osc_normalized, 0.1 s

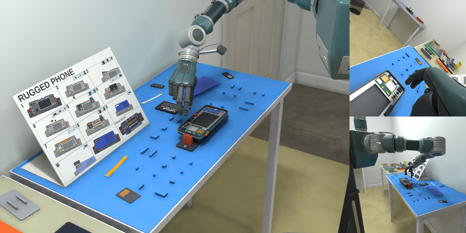R 480 -66 91, 4 16 -99, 21 96 17, 73, tips 15 3 125, 24 91 126, 6 91 126, -10 40 66, -22 40 59. Base. Camera 423 1212 799, 7 -86 -50, -100 -6 -3

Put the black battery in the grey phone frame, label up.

[0.038, -0.085, 0.000, -0.019, -0.002, 0.178, -0.55, 0.000, 0.000, 0.000, 0.000, 0.000, 0.000, 0.000, 0.000, 0.000, 0.000, 0.000, 0.000, 0.000, 0.000, 0.000, 0.000, 0.000, 0.000]
